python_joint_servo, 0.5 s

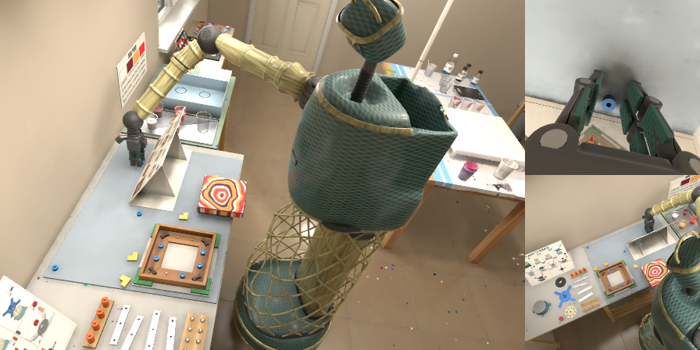R joints 99 46 36 82 108 45 -140, 773 -462 830, -1 1 -100, -26 -96 0, 35. Torso joints 820. Base. Camera 626 905 2067, -25 -69 -68, -97 19 16
arm.servo_j([1.723, 0.798, 0.630, 1.423, 1.891, 0.788, -2.441])
arm.gripper.move(0.035)
torso.move(0.820)
base.move(0.000, 0.000, 0.000)

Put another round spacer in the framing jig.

arm.servo_j([1.723, 0.799, 0.630, 1.425, 1.891, 0.787, -2.441])
arm.gripper.move(0.000)
